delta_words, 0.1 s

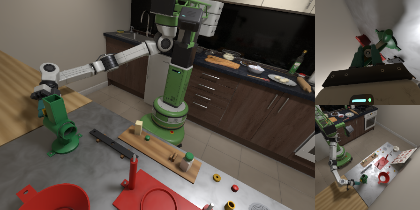R -391 439 478, 31 42 -85, 30 81 51, 25. Base. Camera 547, 8 56 83, 99 -14 0

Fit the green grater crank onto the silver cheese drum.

R right 3 near 2 tipnear 3 tipleft 2 close 25 B500500500
